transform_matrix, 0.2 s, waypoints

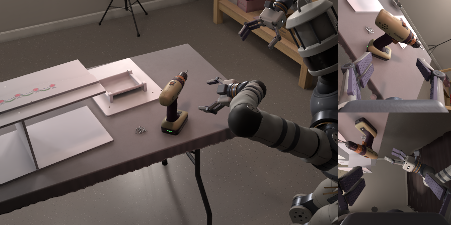R 354 -199 338, 37 76 -53, -89 45 2, 120. L 477 2 205, 81 -36 -47, 2 -78 63, 93. Camera 110 1237 1069, 31 -75 -59, -93 -36 -5
right matrix: -0.252 -0.894 0.370 0.354 -0.467 0.447 0.763 -0.199 -0.848 0.020 -0.530 0.338; gripper: 0.120
left matrix: 0.593 0.019 0.805 0.477 0.512 -0.780 -0.359 0.002 0.621 0.625 -0.472 0.205; gripper: 0.093

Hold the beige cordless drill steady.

right matrix: -0.252 -0.895 0.370 0.354 -0.465 0.447 0.764 -0.199 -0.849 0.020 -0.528 0.338
left matrix: 0.536 -0.013 0.844 0.494 0.333 -0.916 -0.225 -0.009 0.776 0.401 -0.486 0.186; gripper: 0.080
